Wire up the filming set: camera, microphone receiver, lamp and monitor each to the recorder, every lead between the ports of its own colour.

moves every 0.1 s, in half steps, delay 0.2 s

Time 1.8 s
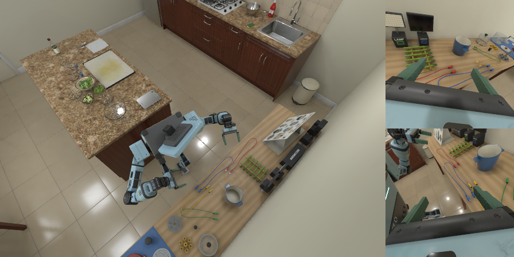C559 R475847356574555540543508410110e380869322 L578855428520540411403497477110e547895518

hold
R500498500
R500494500e500494500 L500502500e496500500
R500486500e502488502 Le490498500
R500480500e502482502 Le486496500
R500476500e500478504 Le482494502
R500472500e500472504 Le478492502
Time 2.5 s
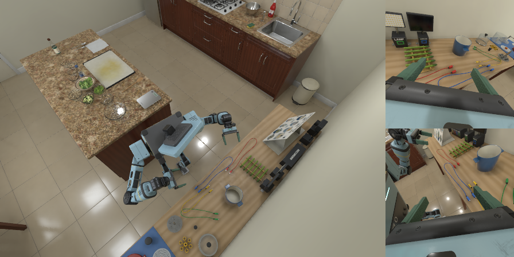C559 R475844356574555540543508410110e380867323 L578855428520540410403497477110e546895518

R500466500e498466504 L500502500e476492500
R500464500e498464504 Le472490500
R500460500498500500500e498460506 Le470488500
R500458500e498458506 L500502500e468486500
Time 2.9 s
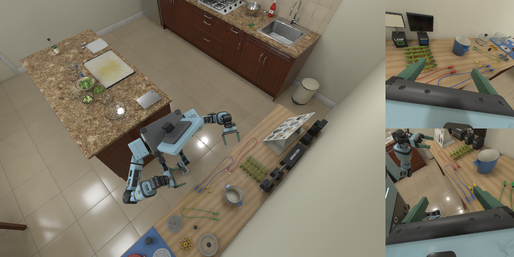C559 R475839356574555540543508410110e380862323 L578855428520540410403497477110e542893518

R498458502e496456506 Le468484500
R498456502e496456508 Le468482500
R500456500e496456508 Le468480498
R502458500e494456510 Le468480498
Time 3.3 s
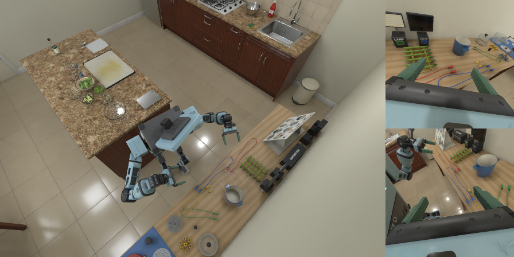C559 R475830356574555539543507410110e380852324 L578855428520540410403497477110e536891518

R500462500e492458512 L502500500e468478498
R500466500e490460514 Le468476498
R500470500e490462514 Le472478498
R500476498e492470512 Le478482498
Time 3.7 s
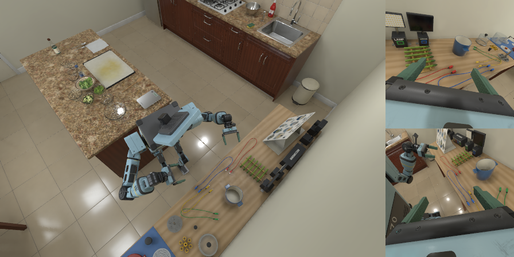C559 R475820357574555540543508410110e379843326 L578855428520540410403497477110e529886518

R500482498e496478508 L500500500e484486500
R502486500e498484506 L500496500e490490500
R502494500502500500500e498492504 Le494494500
hold
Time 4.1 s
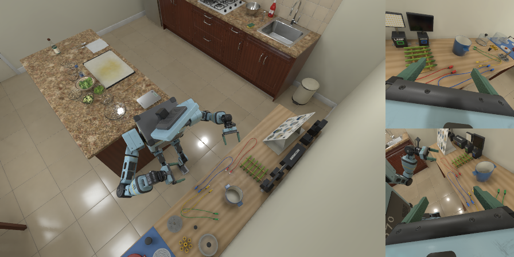C559 R475815356574555540543508410110e378835329 L578855428520540410403497477110e523882517

R500500498
hold
hold
hold
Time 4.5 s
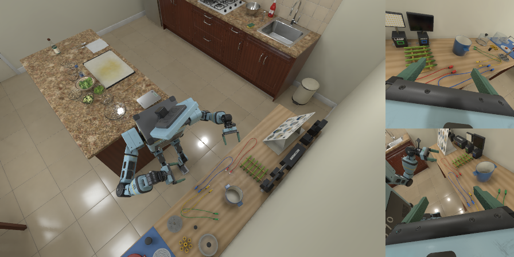C559 R476815356574554540543509410110e377835329 L578855428520540411403497477110e523882517

R498502496498502506494 L492484474498506502495
R498506488498504512483 L485468446496514502486
R498510480498508516500 L479450424494522504500
R496514478496510520489 L473440412494526504489
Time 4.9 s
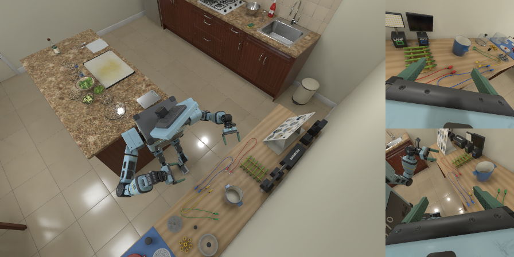C559 R475815356573556539542509410104e378835329 L577854426518539410402496478106e524881516

R494514476496510522500 L467430408496526502500e591458441
R492512476496510522489 L463426412500524500488e591448437
R492510476498512522500 L461422420506524496500e593434435
R490510476498512522489 L463420428510522494484e591418437
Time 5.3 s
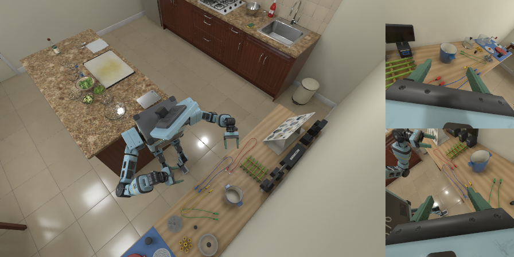C559 R475818351566568533534512407075e379829328 L571840406499537407400493498078e546872503

R490508478498512520500 L471422442514514494500e582402449
R490506480498512518500 L480426458516508492500
R490506482498510516496 L488436472516504492493
R492504486498508514500 L496452484514500494500
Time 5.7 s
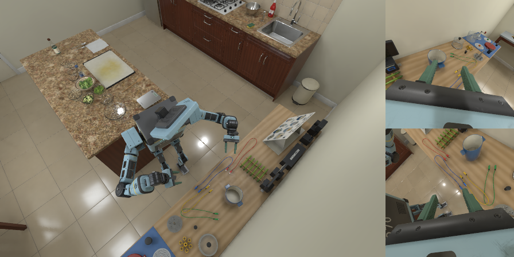C559 R473820346557578526523515404060e381824327 L564824391489545411401497511057e564852491

R496502492498506508500 L502470494508498496500
L504486500
hold
hold
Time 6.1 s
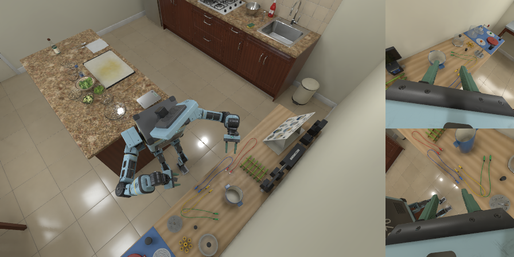C559 R471821343552583522517516403056e382822327 L564815388491553416401500511050e568844486

hold
B500501500
B500504501
B501508503
B501513504
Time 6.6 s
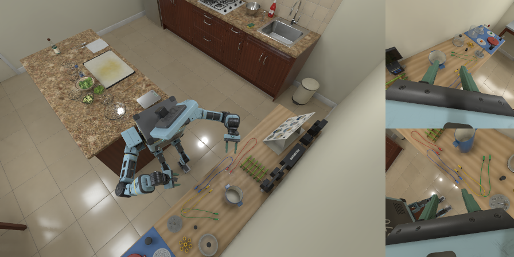C559 R471821343552583522517515403056e382822327 L564815388491553416401500511050e568844486

B501517505
B501521506
B502525507
B502529508
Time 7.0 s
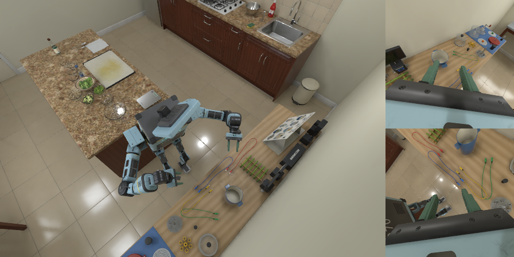C559 R477821346552583523518515403056e388822329 L569815392492553415400500510050e572844489

R502500500 B502531509
B502533510
B503535510
B503537511
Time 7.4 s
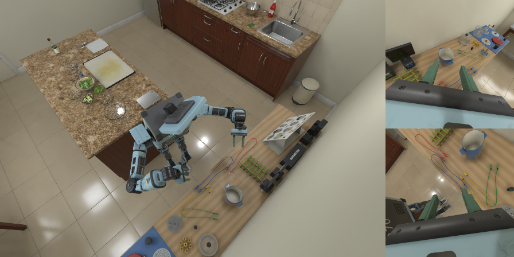C559 R490821353551583524520515403056e401822334 L580815401494553415400500507050e582844499

B502538511
B502539511
B502539511
B503537511
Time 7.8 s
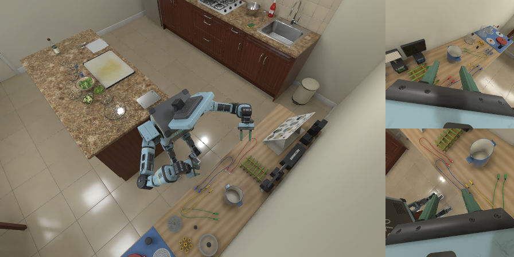C559 R506821363550583526523515404056e418822340 L596815414496553415400500504050e594844511

B503536511
L498500498 B502535510
B502533509
B502530509
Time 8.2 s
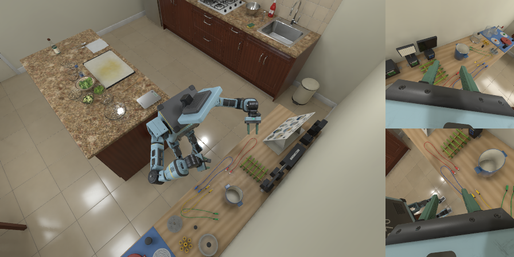C559 R525821375549583527527515405056e440822350 L613815429500553415400500500050e608844528

B502527508
B502524507
B501520506
B501516505
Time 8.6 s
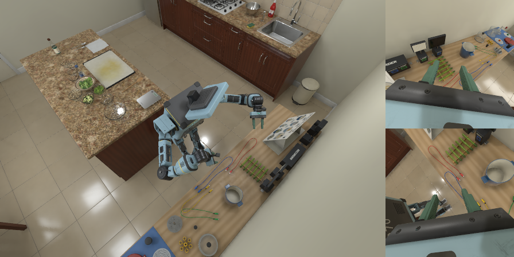C559 R537821383549583528529515406056e450822355 L623815440501553415400500498050e615844536

B501511503
B501507502
hold
B500503501
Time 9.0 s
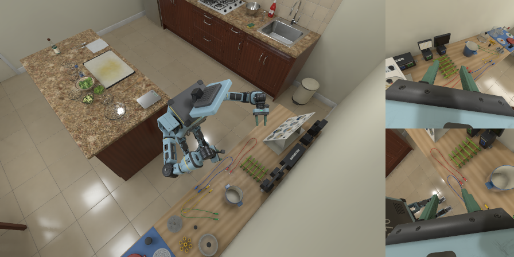C559 R545821388548583529530515406056e458822359 L630815446503553415400500497050e621844543

B501506501
B502511503
B503516505
B504520506
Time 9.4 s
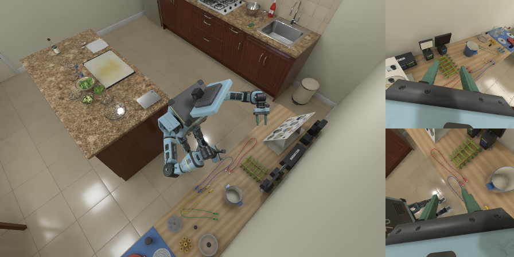C559 R546821389548583529531515406056e461822360 L631814447503553415400500496050e623844545

B506524507
B506527508
B506530509
B507533510
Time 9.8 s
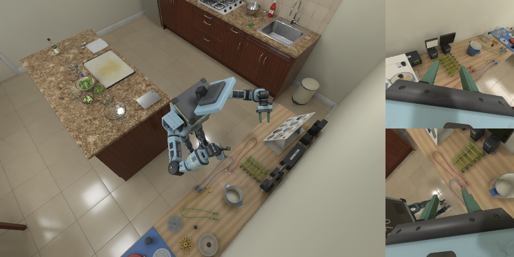C559 R556821395548583530533515407056e473822365 L640815455505553415400500494050e630844553

B508535511
B508537511
B508538511
B508538512
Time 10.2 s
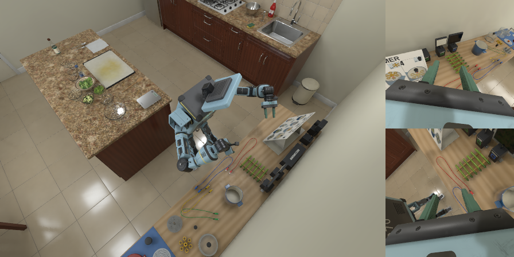C559 R572821405547583532535515408056e490822372 L654815467507553415400500491050e641844565

B508538512
B508538511
B507537511
B507535511
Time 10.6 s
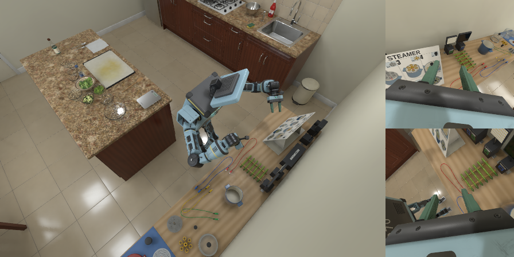C559 R587821415546583533538515409056e504822378 L667815479510553416401500488050e650844575

B507532510
B507529509
B506527508
B505524507
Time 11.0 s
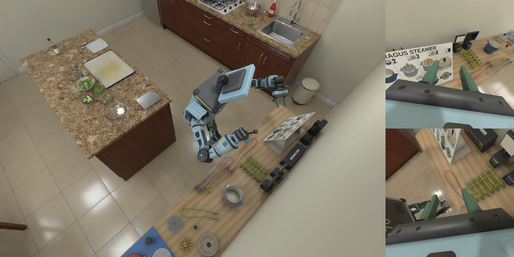C559 R603821426544583534541515410056e521822387 L681815493513553416401500485050e661844588

B504519506
B503515504
B502511503
B501506502
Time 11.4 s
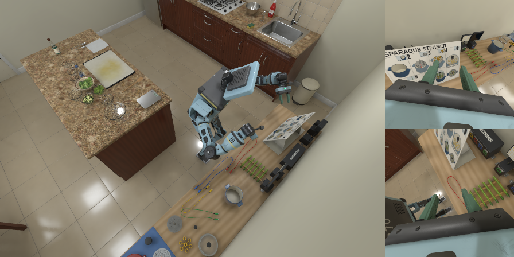C559 R614821434544583535543515411056e532822393 L690815502514553416401500483050e668844597

B501502501
B501503501
B503507502
B505513504
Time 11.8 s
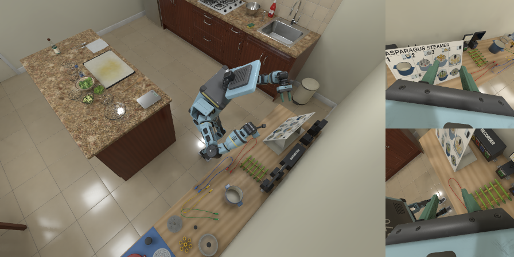C559 R617821436543583536544515411056e535822395 L693815505515553416402500482050e670844599

B506518505
B507522506
B509525507
B510528508
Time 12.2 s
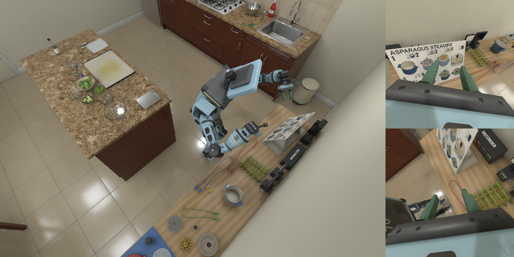C559 R622821439543583536544515412056e541822397 L697815509516553417402500481050e674844603

B511531509
B512534510
B513536511
B513537511
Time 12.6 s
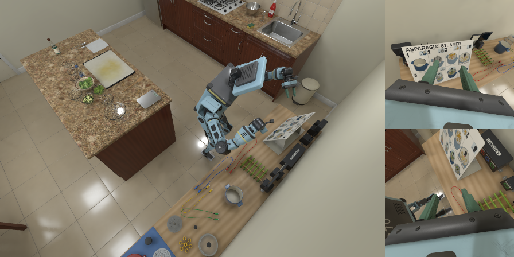C559 R635821447542583537547515413056e555822403 L708815519518553417402500479050e683844613

B513538511
B513538511
B514538511
B513537511
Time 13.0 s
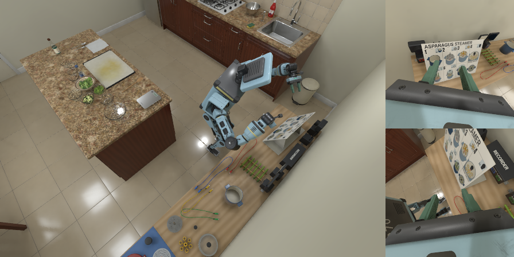C559 R654821460541583539550515415056e578822415 L725815535521553418403500475050e697844629

B513536511
B512534510
B511532509
B510528508
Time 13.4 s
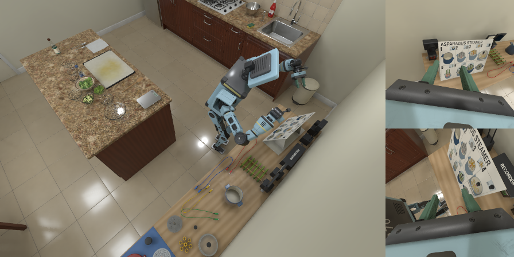C559 R669821471540583540552515416056e592822422 L738815547523553418404500473050e706844639

B509525508
B507521507
B506517505
B505512503
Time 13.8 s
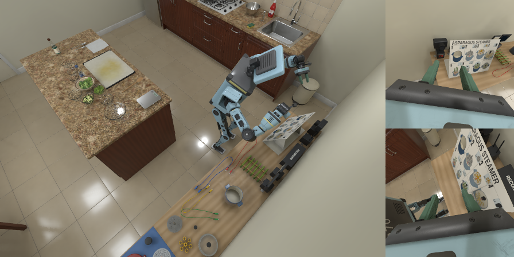C559 R682821481539583541554515417056e606822430 L749815559525553419405500470050e714844650

B503508502
hold
hold
hold
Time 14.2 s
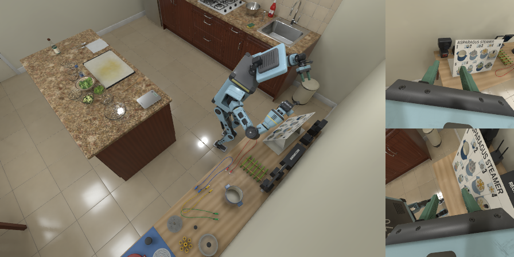C559 R688821485538583541555515418056e613822434 L754815564526553419405500469050e718844655

hold
hold
hold
hold
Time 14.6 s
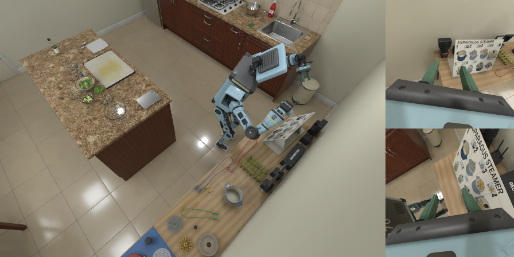C559 R687821485538583541555515418056e612822434 L753815564526553419405500469050e718844655

hold
R522508490506500500500
R546518480512498502500
R568528471516496504500 L504502500
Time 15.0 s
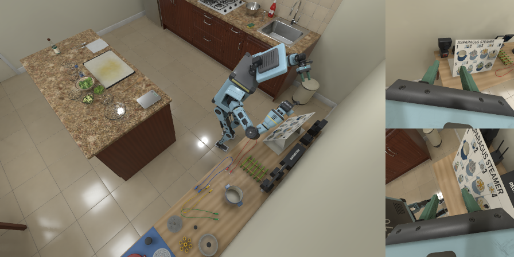C559 R688821485538582542555516418056e613822434 L753815564526553419405500469050e718844655

R582532467520496504500
R586534465520498504500
R586536463520498504500 L500500502
R582532463520498504500
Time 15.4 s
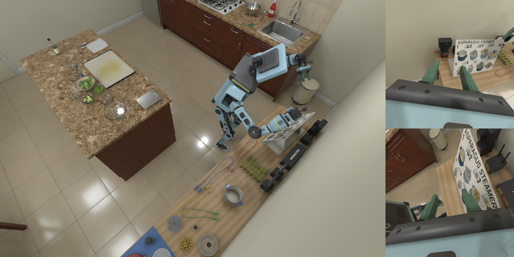C559 R705828478534577555556530423056e622826439 L754815565526553419405500469050e718844655

R580530465520500504500 L502500500
R570528471516500504500 L502500500
R558526477512500506500
R550524480510498506500 L500500502
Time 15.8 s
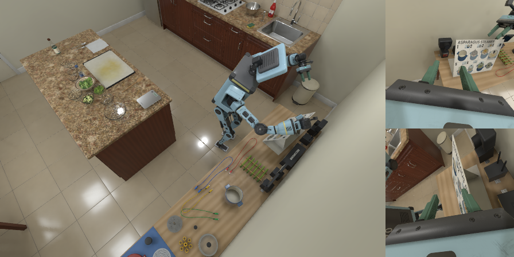C559 R721834471531570565556542428056e632826445 L754815565526553419405500469050e718844655

R534532490504496508495
R512550504496494512500
R492560514490490514495 L502500500
R482562518488488516500 L502500500
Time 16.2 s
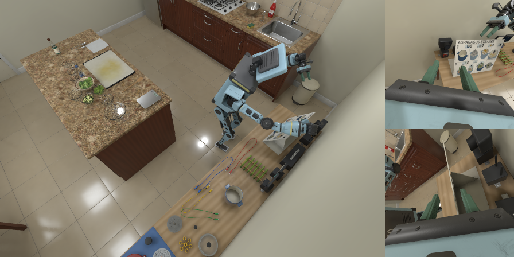C559 R729841469525568569555549432051e644820455 L754815565526553419405500469050e718844655

R480552520488490516500
R482542518490492512500
R488528510494494508500 L502500502
R494514504
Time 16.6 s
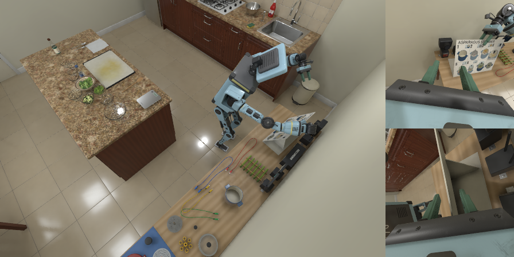C559 R726853473512575565555550433046e646823458 L754815565526553419405500469050e718844655

R498502502498500500497
hold
R500500500500500500500
hold
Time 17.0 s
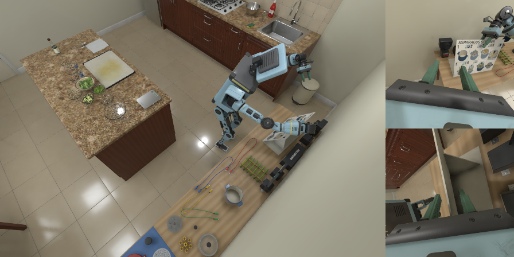C559 R724855473509577563555549432043e646824458 L755815565526553419405500469050e718844655

R500498500500500500460
R500498500500500500460
R500500500500500500471 L500500500
hold
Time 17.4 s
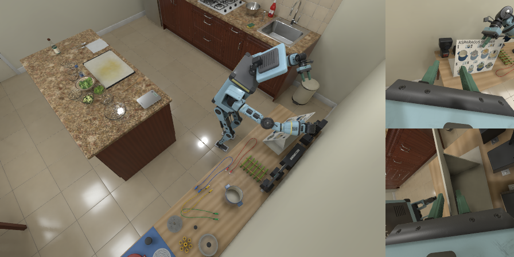C559 R724855473509577563555549432022e646824458 L755815565526553419405500469050e718844655

hold
hold
hold
hold
R500488500 L506496494500506500500
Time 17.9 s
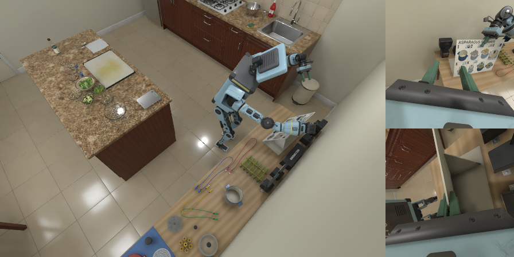C559 R724855473508576564555550433003e646824458 L755815565526553419405500469050e718844655

R500474502 L514494486496512498500
R490454512500502498500 L520490478494518498500
R476442528502504498500 L522488476494522498500
R462440540502504496500 L524484474492522498500
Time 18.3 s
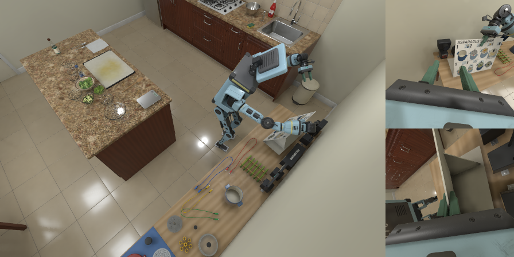C559 R724852474509577563555549432003e646823457 L757814563522551417403500475050e719844653

R454442548502504494500 L524486474492522500500
R452446552500506494500 L524488474492524500500
R451444554500506494500 L526488476492524500500
R451444556502506494500 L526488476492522500500
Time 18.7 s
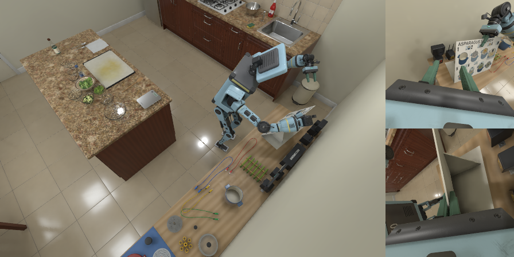C559 R716840483515577562554547430003e638826450 L762811558507546412400500492050e723843645

R451442556502506494500 L526486476494522500500
R449444554502504494500 L524486476494522500500
R454444552502504494500 L524488478492522500500
R462456542500504494500 L518490482494518500500
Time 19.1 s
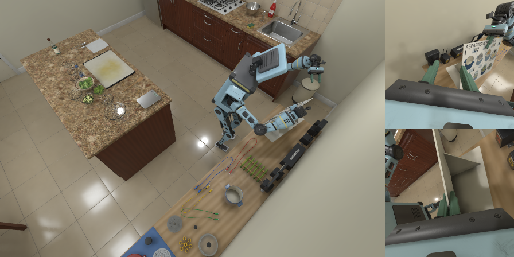C559 R705828494521576561552544427003e631826444 L767808553492541409400500509050e727840635

R474470528 L512492486496512500500
R488484514 L506496492
R496494504502500500500
R500498500 L502500502500500500500
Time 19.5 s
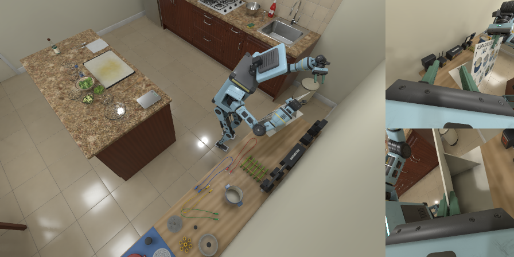C559 R698820502525576560552542426003e628824442 L771806549481538409402500521050e729835627

L500500502
hold
B500499494
B499497483
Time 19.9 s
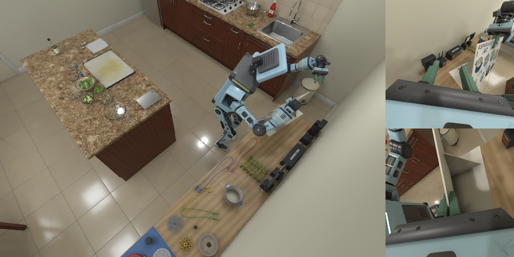C559 R698820502525575561552542426003e628824442 L771806549480537409402500521050e730835626

B498495471
B498493460
B498492449
B497491440
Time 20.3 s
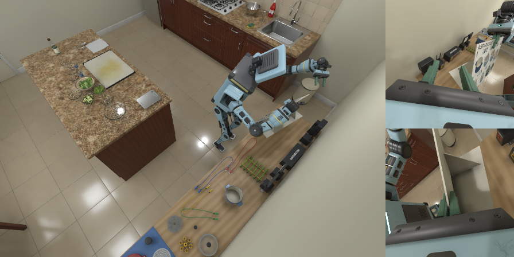C559 R691820494530575559546542422003e616824439 L767806535474537411404500529050e732835616

B496490433
B496488428
B496488424
B496488421
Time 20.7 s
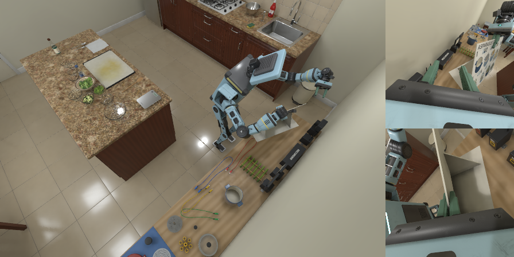C559 R674820479539575553533542415003e596824437 L757806507459537417410500544050e735835596

B496488421
B496488423
B496488427
B496489432
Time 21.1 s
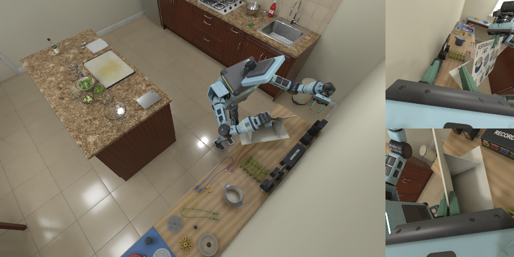C559 R643820460552575541509542410003e553824442 L730806466439538430425500566050e731835554

B497490439
B498492449
B498494459
B498495470
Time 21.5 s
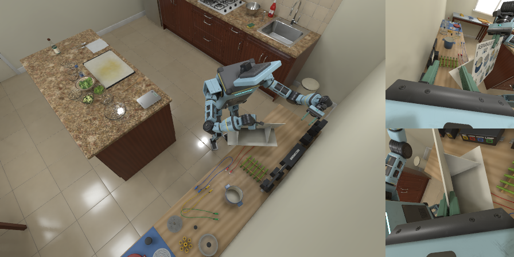C559 R618820453558575531493542410003e526824451 L705806443427538443438500579050e723835529

B499497481
B500499492
B501499492
B502497484
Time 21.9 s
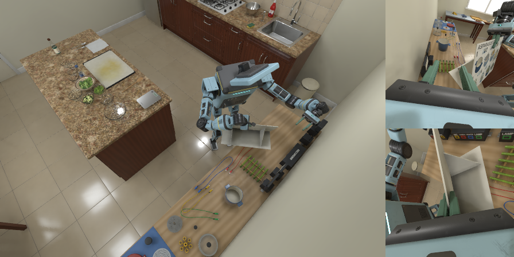C559 R610820452560575527487542410003e518824456 L695806436424538447443500582050e719835521

B502496470
B503494458
B504492448
B504490440
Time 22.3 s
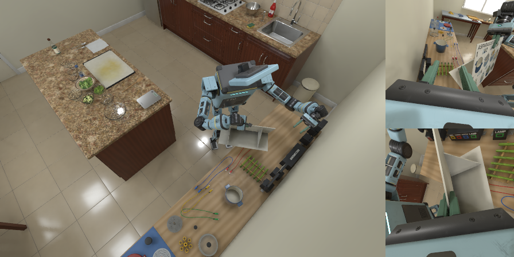C559 R602820450562575523482542411003e512824459 L687806429421537452448500586050e716835514

B505490432
B505489426
B506488423
B506488422
